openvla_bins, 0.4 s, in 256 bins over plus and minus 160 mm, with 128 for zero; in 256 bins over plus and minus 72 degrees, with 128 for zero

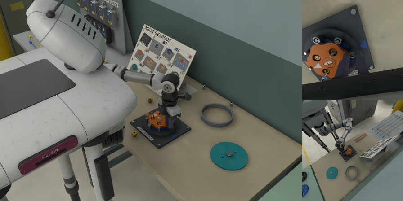R 81 105 1382, 1 79 62, 51 52 -68, 18. Base. Camera 998, -2 -79 -62

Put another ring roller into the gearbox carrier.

128 122 123 128 128 128 68 128 128 128
